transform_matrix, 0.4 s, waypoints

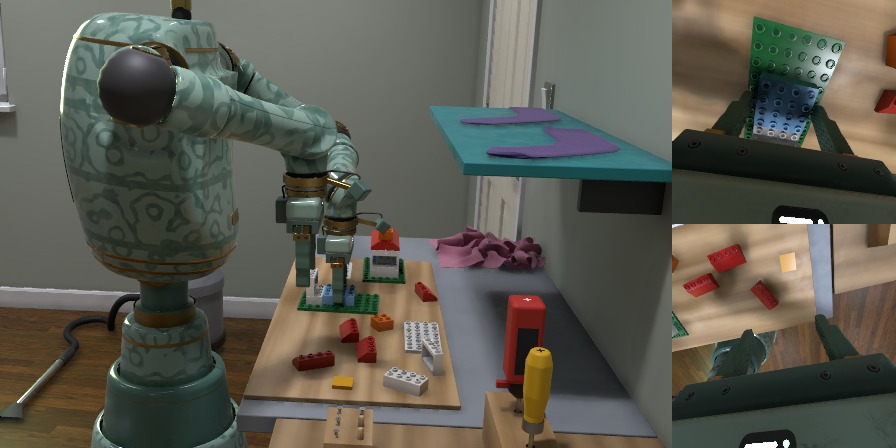R 325 -331 189, 1 0 -100, 0 -100 0, 75. L 361 0 41, 1 1 -100, -3 -100 -1, 74. Base. Camera 433 -1426 551, -6 97 -25, 100 6 2
right matrix: 1.000 0.000 0.011 0.325 0.000 -1.000 -0.001 -0.331 0.011 0.001 -1.000 0.189; gripper: 0.075
left matrix: 0.999 -0.032 0.012 0.361 -0.032 -0.999 0.009 0.000 0.012 -0.009 -1.000 0.041; gripper: 0.074
base: 0.000 0.000 0.000

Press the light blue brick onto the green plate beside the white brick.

right matrix: 1.000 0.000 -0.001 0.325 0.000 -1.000 0.001 -0.331 -0.001 -0.001 -1.000 0.189
left matrix: 1.000 -0.025 0.017 0.361 -0.025 -1.000 0.010 -0.002 0.017 -0.011 -1.000 0.060
